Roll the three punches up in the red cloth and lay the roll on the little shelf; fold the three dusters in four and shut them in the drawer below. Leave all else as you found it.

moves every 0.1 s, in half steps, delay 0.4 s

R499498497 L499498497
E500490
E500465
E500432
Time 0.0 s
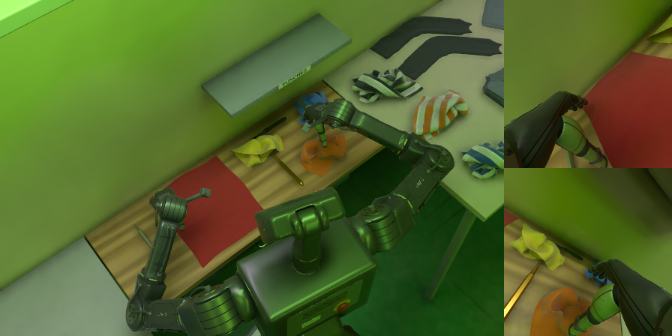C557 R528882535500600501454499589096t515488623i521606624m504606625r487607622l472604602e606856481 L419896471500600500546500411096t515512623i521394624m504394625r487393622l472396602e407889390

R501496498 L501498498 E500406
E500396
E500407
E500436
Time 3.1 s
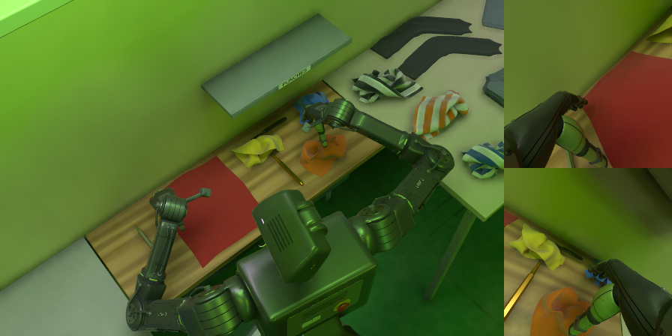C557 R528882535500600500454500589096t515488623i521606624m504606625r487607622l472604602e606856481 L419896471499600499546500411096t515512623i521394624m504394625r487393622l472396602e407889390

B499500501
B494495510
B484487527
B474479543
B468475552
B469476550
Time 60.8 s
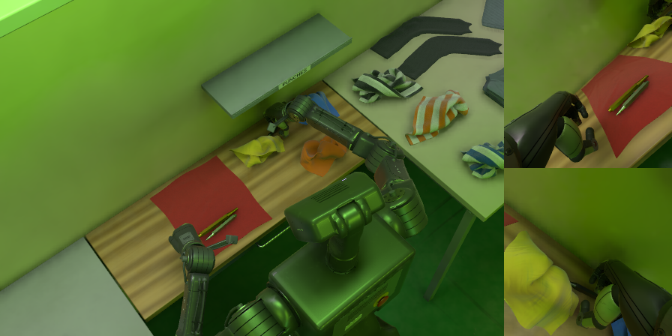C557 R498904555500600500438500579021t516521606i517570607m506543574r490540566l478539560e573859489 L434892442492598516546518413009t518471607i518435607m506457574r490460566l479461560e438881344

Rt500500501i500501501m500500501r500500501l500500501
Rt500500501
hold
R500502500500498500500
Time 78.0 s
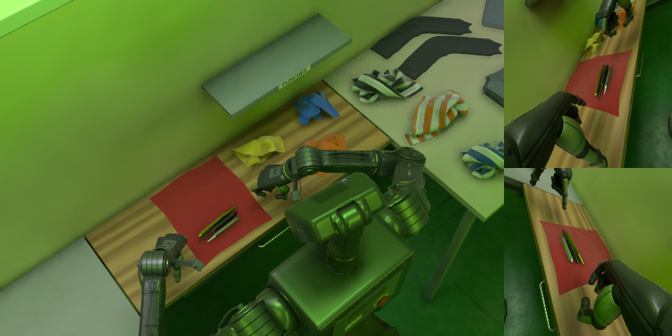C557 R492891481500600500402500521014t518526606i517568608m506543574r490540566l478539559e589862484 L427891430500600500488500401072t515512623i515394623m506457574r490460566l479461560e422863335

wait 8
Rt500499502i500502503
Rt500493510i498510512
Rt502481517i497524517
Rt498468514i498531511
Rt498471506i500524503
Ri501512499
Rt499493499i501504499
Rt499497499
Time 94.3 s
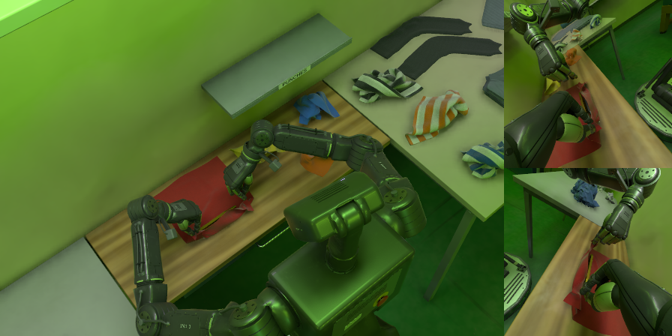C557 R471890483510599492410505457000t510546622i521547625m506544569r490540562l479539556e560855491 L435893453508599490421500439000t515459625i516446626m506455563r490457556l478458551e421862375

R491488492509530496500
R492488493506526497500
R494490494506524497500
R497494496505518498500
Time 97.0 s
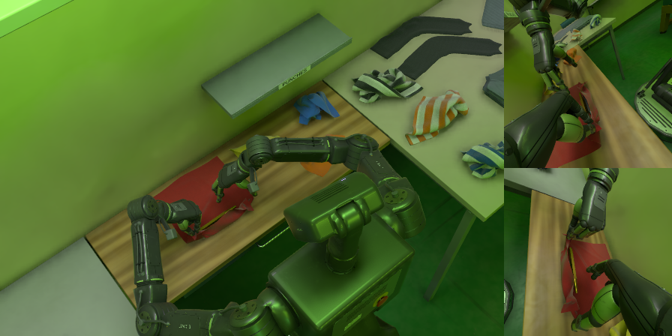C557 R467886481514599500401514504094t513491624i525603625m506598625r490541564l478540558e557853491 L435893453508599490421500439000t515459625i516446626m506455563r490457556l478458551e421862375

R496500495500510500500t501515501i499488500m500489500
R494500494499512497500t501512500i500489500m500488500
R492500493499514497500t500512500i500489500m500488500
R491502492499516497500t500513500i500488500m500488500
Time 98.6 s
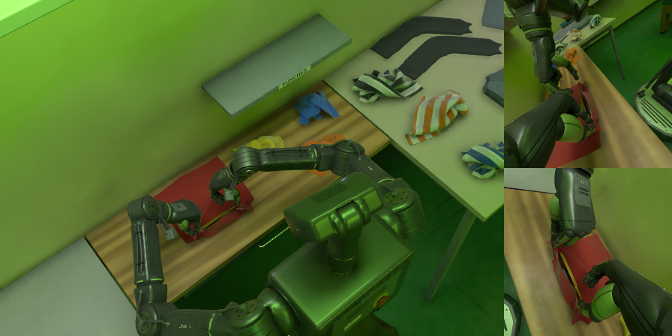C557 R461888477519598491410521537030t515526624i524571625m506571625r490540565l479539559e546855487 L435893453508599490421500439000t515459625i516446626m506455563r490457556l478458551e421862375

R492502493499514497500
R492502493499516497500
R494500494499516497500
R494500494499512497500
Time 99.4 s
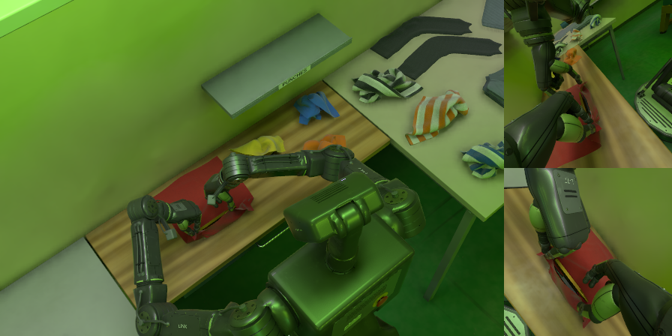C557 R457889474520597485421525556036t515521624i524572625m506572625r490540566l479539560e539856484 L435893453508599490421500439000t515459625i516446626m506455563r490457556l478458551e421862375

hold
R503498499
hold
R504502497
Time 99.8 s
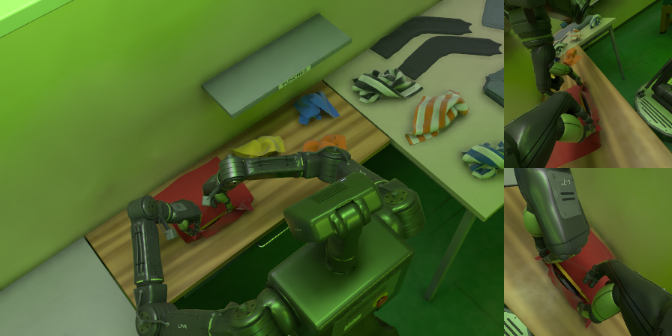C557 R456890474521597485424526560036t515521624i524572625m506572625r490540566l479539560e537856483 L435893453508599490421500439000t515459625i516447626m506455563r490457556l478458551e421862375

R505512496
R506522494
R506526494
R508526493
R508524493
R506520494
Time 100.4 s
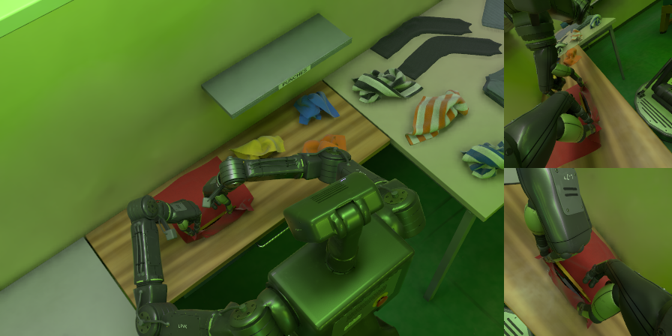C557 R456892473521597485424526560036t515521624i524572625m506572625r490540566l479539560e538857482 L435893453508599490421500439000t515459625i516447626m506455563r490457556l478458551e421862375

hold
R503502499
hold
hold
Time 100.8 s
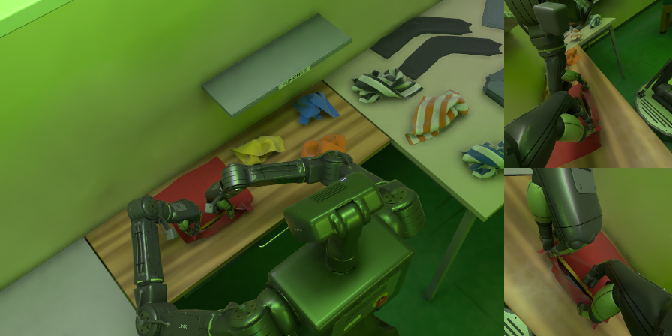C557 R457898472521597485424526560036t515521624i524572625m506572625r490540566l479539560e540860481 L435893453508599490421500439000t515459625i516447626m506455563r490457556l478458551e421862375

Rt500505500i500495500m500495500
hold
Rt500505500i500495500m500495500
Rt500504500i500495500m500495500
Rt500504500i500495500m500495500
Rt500504500i500495500m500495500
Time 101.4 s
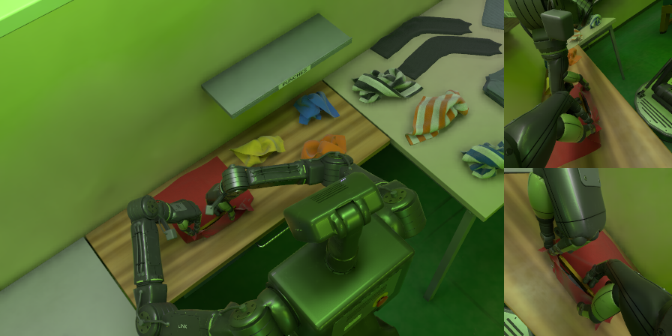C557 R457898472521597485424526560031t515524624i524570625m506569625r490540566l479539560e540860481 L435893453508599490421500439000t515460625i516447626m506455563r490457556l478458551e421862375

Rt500504500i500495500m500495500
Rt500504500i500495500m500495500
Rt500504500i500495500m500495500
Rt500504500i500495500m500495500
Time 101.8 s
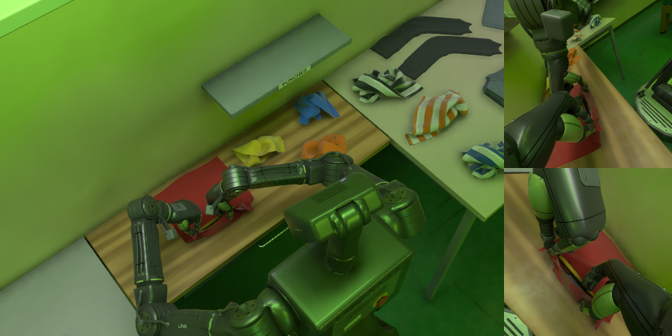C557 R457898472521597485424526560019t515529624i524563625m506563625r490540566l479539560e540860481 L435893453508599490421500439000t515460625i516447626m506455563r490457556l478458551e421862375

Rt500504500i500495500m500495500
Rt500504500i499495500m500495500
Rt500505500i499494500m500494500
Rt500505500i500494499m500494499
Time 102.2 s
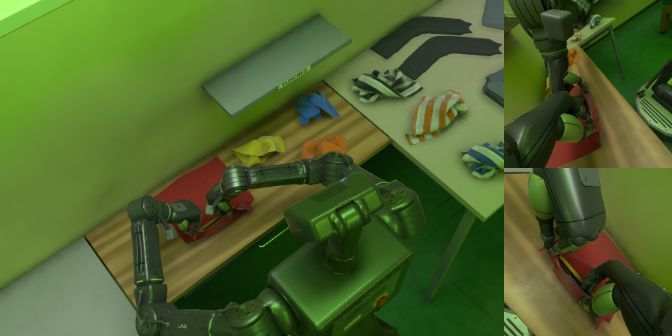C557 R457898472521597485424526560008t515534624i524557625m506557626r490540566l479539560e540860481 L435893453508599490421500439000t515460625i516447626m506455563r490457556l478458551e421862375

Rt500505500i500495499
Rt500507500
Rt500506499i499499499m500499499
Rt501512496i498494498m500494497r500500499l500500499
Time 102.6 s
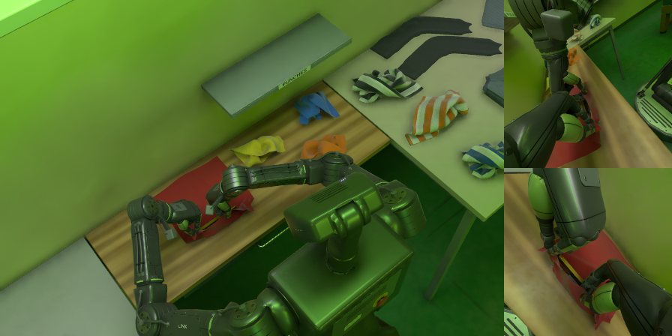C557 R457898472521597485424526560000t515539625i524551626m506550626r490540566l479539560e540860481 L435893453508599490421500439000t515460625i516447626m506455563r490457556l478458551e421862375

Rt502521492i496490496m499489495r500500497l501500497
Rt502526489i496488495m498487493
Rr500500497l501501497
Rr500500497l501500497
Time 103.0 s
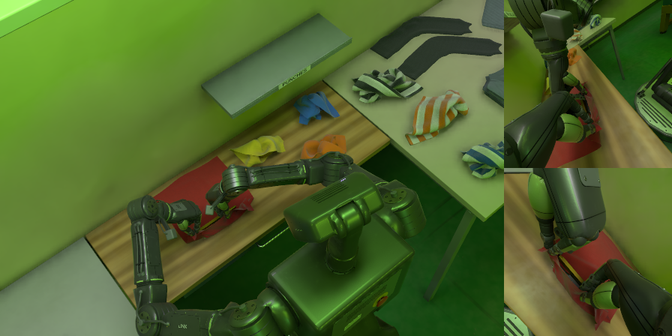C557 R457898472521597485424526560000t515539626i524550626m506550626r490540566l479539560e540860481 L435893453508599490421500439000t515460625i516447626m506455563r490457556l478458551e421862375

Rr500500497l500500498
Rr500500497l500500498
Rr500500497l500500498
Rl500501498
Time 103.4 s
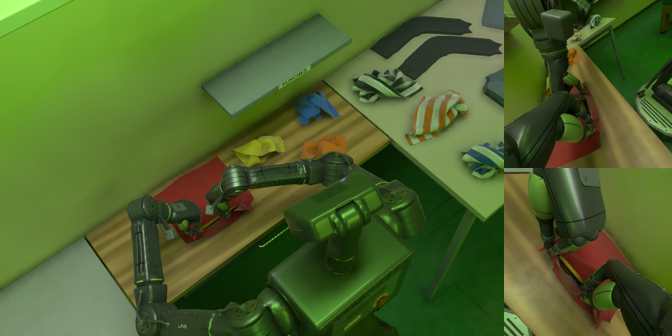C557 R457898472521597485424526560000t516540626i525549625m508549626r490540563l479540556e540860481 L435893453508599490421500439000t515460625i516447626m506455563r490457556l478458551e421862375

Rr500501498l500501498
hold
Rr499501499l500501499
Rr499501499l500501499
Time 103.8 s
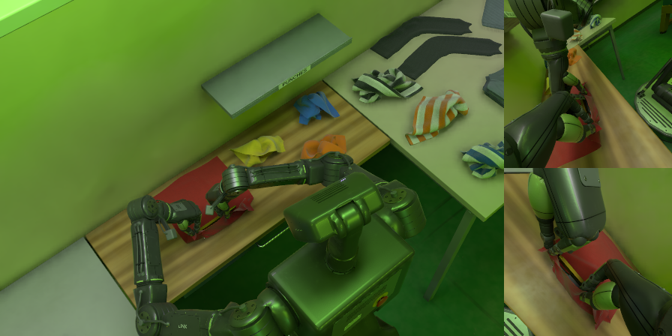C557 R457898472521597485424526560000t516540626i525549625m508549626r491540559l479540553e540860481 L435893453508599490421500439000t515460625i516447626m506455563r490457556l478458551e421862375

hold
Rr500501499
Rr500501499
Rr500502499
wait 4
R500494500498500499500 L499496502
R498492503 L498496503498500499500
R496490507498502499500 L497494505
R495488509497502498500e491484504 L496494507
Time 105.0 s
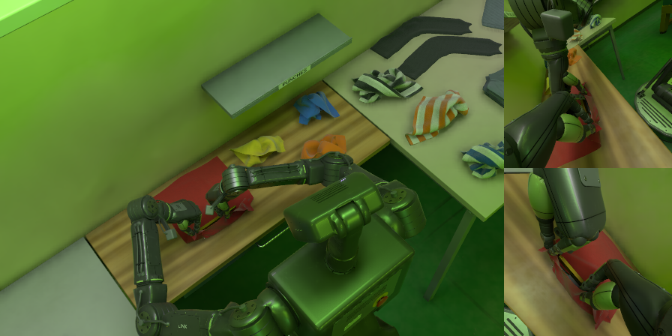C557 R457898472521597485424526560000t516540625i525549625m508549626r490543556l478542551e540860481 L435893453508599490421500439000t515460625i516447626m506455563r490457556l478458551e421862375

R495486509497502496500 L494492506498500499500
R495486509497502496500 L494492506
R496488507 L496494507
R496486507497500498500 L496494507
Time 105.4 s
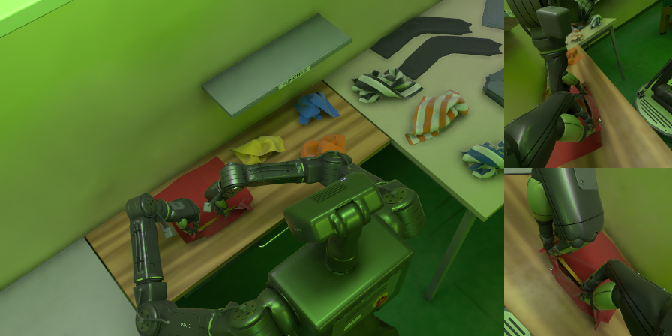C557 R456897473522596482425528560000t516540626i525549625m508549626r490543556l478542551e538858481 L434893455509599489421500439000t515460625i516447626m506455563r490457556l478458551e421861377

R496486507497502496500 L494492506498500499500
R495486509 L494492506
R495488509499502497500 L496494507
R498488508 L497496505
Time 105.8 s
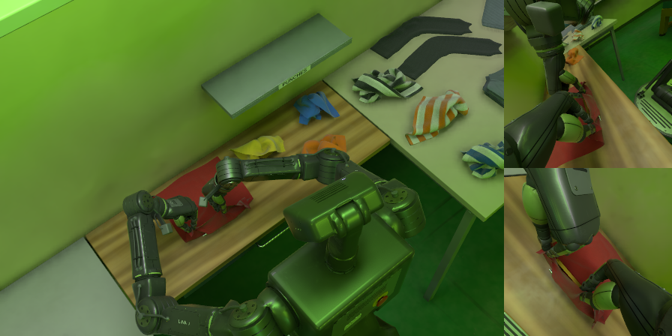C557 R455894475524595480426531560000t516540625i525549625m508549626r490543556l478542551e536856482 L432892456510599488421500439000t515460625i516447626m506455563r490457556l478458551e421860379

R498490503498500499500 L498496503
R499492502498500499500 L499496502
L500496500
hold
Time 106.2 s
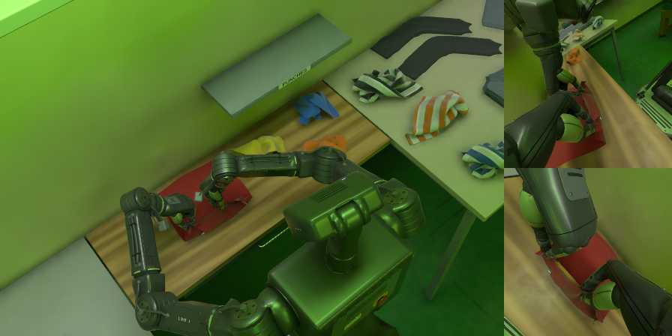C557 R454892477526594479428533561000t516540625i525549625m508549626r490543556l478542551e534854482 L431891458511599487421500439000t515460625i516447626m506455563r490457556l478458551e421858381

hold
hold
hold
L503498499498500499500
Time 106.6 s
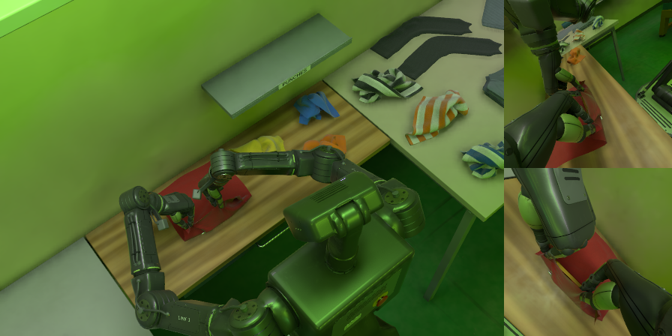C557 R453891477526594478428534561000t516540625i525549625m508549626r490543556l478542551e533853482 L430891458510599487421500439000t515460625i516447626m506455563r490457556l478458551e421858382

hold
hold
L503496499
hold
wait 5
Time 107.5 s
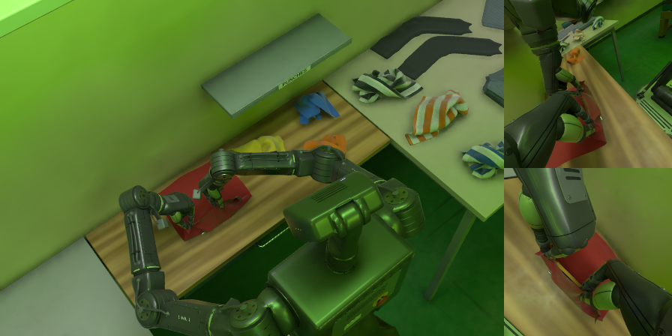C557 R453891477526594478428534561000t516540625i525549625m508549626r490543556l478542551e533853482 L430891458511598486421500439000t515460625i516447626m506455563r490457556l478458551e422858382

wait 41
R502498501
R500500504497502498500 L498500503
R496502507496504495500 L494504506498500499500
R495504509494504494500 L491506511497500498500
R493506512494504494500 L490508513497500498500
R493508512493506492500 L489508515497500498500
R492508509493506492500 L489510512495500497500
R494510510493504492500 L491510511495500497500
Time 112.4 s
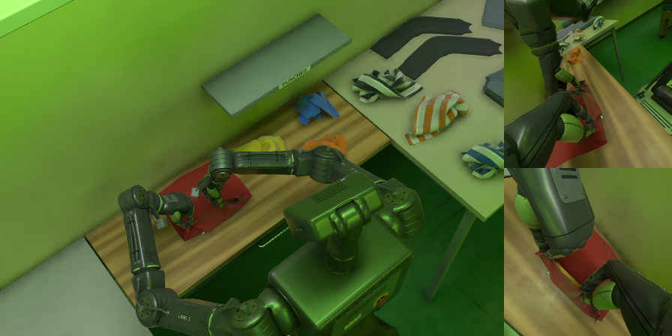C557 R452892478528593476430537561000t516540625i525549625m508549626r490543556l478542551e531852481 L429892459512598485421500439000t515460625i516447626m506455563r490457556l478458551e422857384

R495510509494504494500 L493512508497500498500
R496510507494504494500 L493514508498500499500
R496512507494504494500 L493514508
R498512508494504494500 L493514508
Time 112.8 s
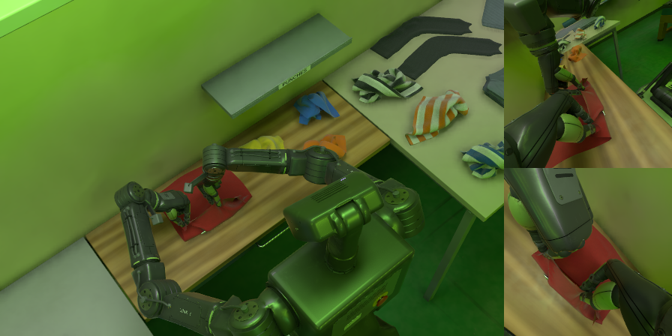C557 R450894480533590470435544561000t516540625i525549625m508549626r490543556l478542551e527851479 L426894462514597482421500439000t515460625i516447626m506455563r490457556l478458551e423855390

R499512506494504494500 L493514508498500499500
R499514506494504494500 L494516506
R497514505496502495500e480486491 L497516505498500499500
R500514504496502495500e481482494 L498516503
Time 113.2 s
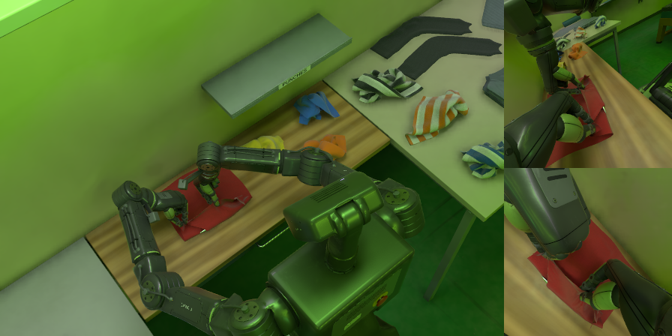C557 R449897482536586464439551561000t516540625i525549625m508549626r490543556l478542551e523849477 L425898464515597481421500439000t515460625i516447626m506455563r490457556l478458551e425853393

R501512503496502495500e483484493 L498514503
R501508503497502496500e486486492 L499510502499500502500
R502506501498502499500e490490497 L500508500
hold
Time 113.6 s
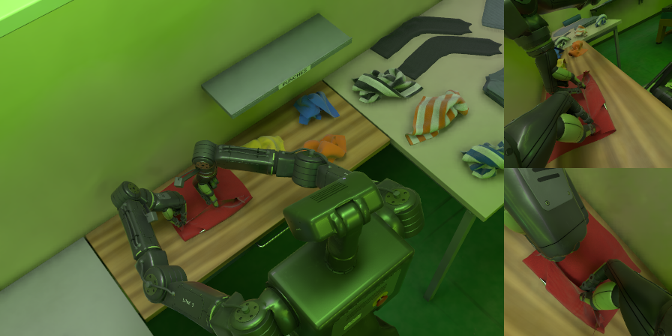C557 R448900483539583460442556560000t516540625i525549625m508549626r490543556l478542551e519847475 L423902465517596479421501439000t515460625i516447626m506455563r490457556l478458551e427852397

L503500499500500500500
R504496500500500500500
R504498500
hold
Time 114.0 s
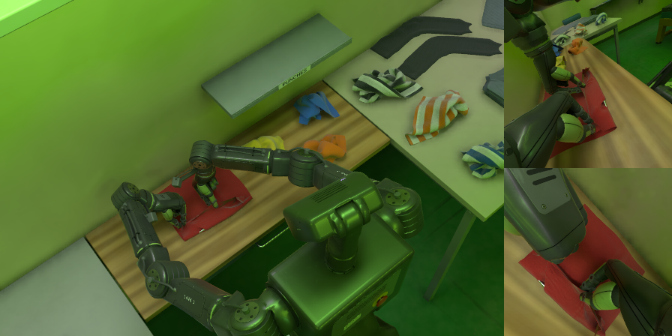C557 R448903484540581457445558559000t516540625i525549625m508549626r490543556l478542551e518845474 L423904466517596479421500439000t515460625i516447626m506455563r490457556l478458551e428852399

Lt504466483i507535481
L501496498t503476489i505525488m500501502r500501502l500501501
Lt501496497i500502498m500502507r500503506l501502505
L498496499t500510499i498488500m500501507r500502508l500501505
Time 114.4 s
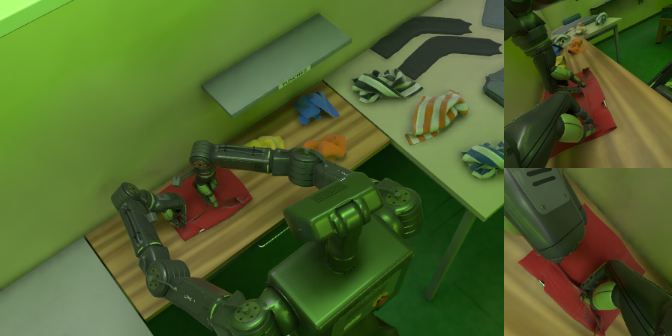C557 R448903484540581457445558559000t516540625i525549626m508549626r490543556l478542551e518845474 L423904466517596479421500439000t515460625i516447626m506455563r490457556l478458551e428851399

Lt500513500i498487500m500500506r500501507l501501507
Lt500514501i499489499
L503496499t500506500i500496499m500500502r500500502l501501503
L500496500i500500499m500500502
Lt500499500i500501500m500500502
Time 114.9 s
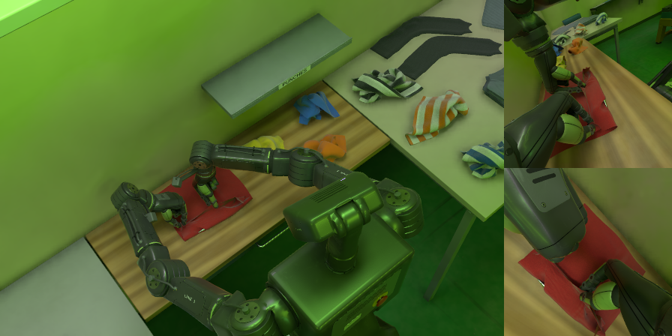C557 R448903484540581457445559559000t516540625i525549625m508549626r490543556l478542551e518845474 L422904466517596479421500438000t515463624i516441626m507456570r490459563l478460556e428851400

hold
Lm500500501
hold
hold
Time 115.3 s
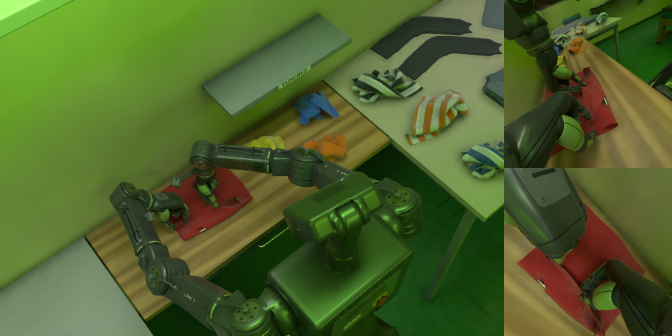C557 R448903484540581457445558559000t516540625i525549625m508549626r490543556l478542551e518845474 L421904466517596479421500439012t515472624i515434625m507456573r490459566l479461560e428850400

hold
hold
L504496497
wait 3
L496482500501496503500
L485466503503490506500
L479460500507484508500
L479462493508478511500
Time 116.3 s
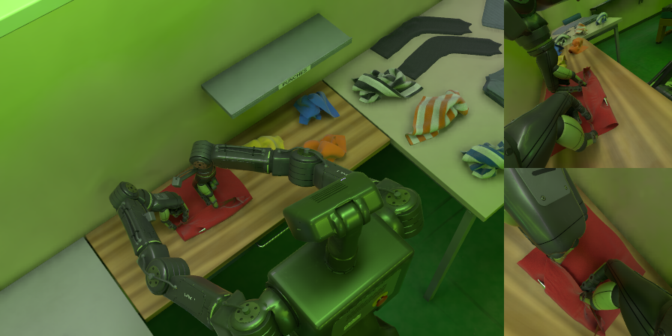C557 R448903484540581457445558559000t516540625i525549625m508549626r490543556l478542551e518845474 L421904466517596479421500439011t515472624i515434625m507456574r490459566l479461560e428850400

L479466484508474511500
L481472480507472508500
L482476479507472508500
L483478477507470508500
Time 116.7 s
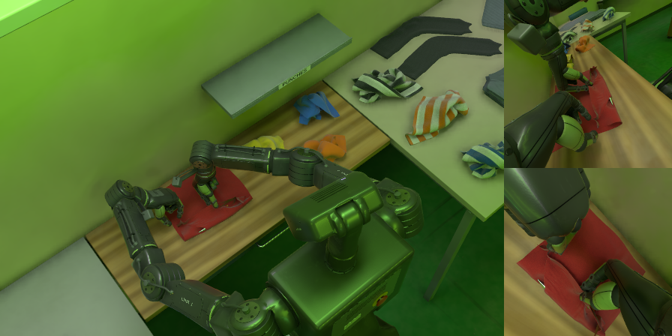C557 R448903484540581457445558559000t516540625i525549625m508549626r490543556l478542551e518845474 L417897467513598484429498430011t515472624i515434625m507456574r490459566l479461560e423851393

L483480472505470507500
L484482471505470507500
L486486467507470508500e485506437
L487488463507472508500
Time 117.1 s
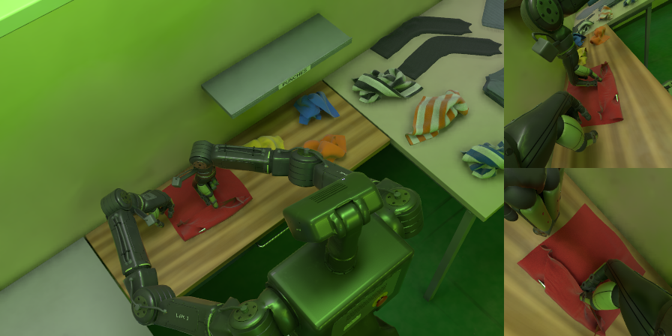C557 R448903484540581457445559559000t516540625i525549625m508549626r490543556l478542551e518845474 L412892462508599491445497416011t515472624i515434625m507456574r490459566l479461560e419855380

L490490460505476507500
L496492463503478506500
L498496471503482504500
L498498478503486504500
